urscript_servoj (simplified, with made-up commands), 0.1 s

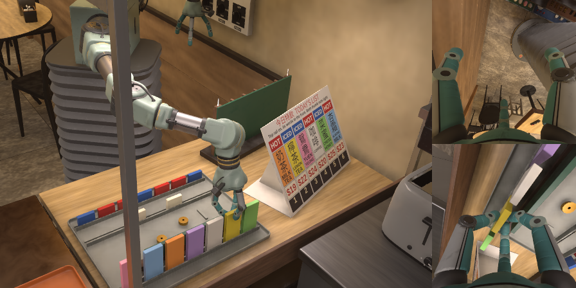R joints 78 64 -88 59 -124 86 21, 528 -624 106, 13 -15 -98, -64 75 -20, 13, tips 0 -17 146, 11 8 145, -10 8 145. L joints -25 130 34 142 -86 76 -45, 299 260 289, 0 0 -100, 0 -100 0, 142, tips 0 82 147, 71 -41 147, -71 -41 147. Torso joints 456. Base. Camera 525 -1626 974, -5 84 -54, 100 9 5
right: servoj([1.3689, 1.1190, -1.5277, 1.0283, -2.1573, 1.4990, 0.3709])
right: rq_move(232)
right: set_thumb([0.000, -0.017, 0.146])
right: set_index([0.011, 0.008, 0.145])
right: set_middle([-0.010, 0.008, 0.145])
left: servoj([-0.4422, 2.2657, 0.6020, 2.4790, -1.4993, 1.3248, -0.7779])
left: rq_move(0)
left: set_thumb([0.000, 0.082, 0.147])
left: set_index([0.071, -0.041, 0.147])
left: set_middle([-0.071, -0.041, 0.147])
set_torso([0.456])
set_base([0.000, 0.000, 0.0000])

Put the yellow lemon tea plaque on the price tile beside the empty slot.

right: servoj([1.3839, 1.1236, -1.5309, 1.0385, -2.1648, 1.5150, 0.3690])
right: rq_move(255)
right: set_thumb([0.000, -0.012, 0.144])
right: set_index([0.010, 0.005, 0.144])
right: set_middle([-0.008, 0.005, 0.144])
set_base([0.000, 0.000, 0.0001])
